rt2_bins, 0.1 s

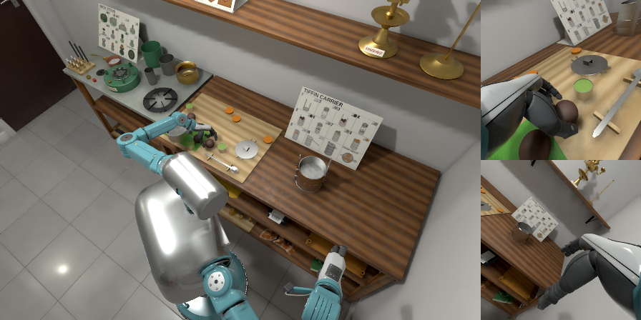R 381 -360 417, 23 13 -97, 84 48 26, 96, tips 15 -12 123, 21 106 124, 4 106 125. L 317 519 47, 3 -41 -91, -98 -19 5, 42, tips 15 -8 124, 15 -86 125, 6 -43 74. Base. Camera 95 -452 1296, 21 52 -83, 90 -44 -5

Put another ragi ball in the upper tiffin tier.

0 128 128 128 128 128 128 0 128 128 128 128 128 128 128 128 128 128 128 128 128 128 128 166 128 128 128 128 128 128 128 128 128 128 128 128
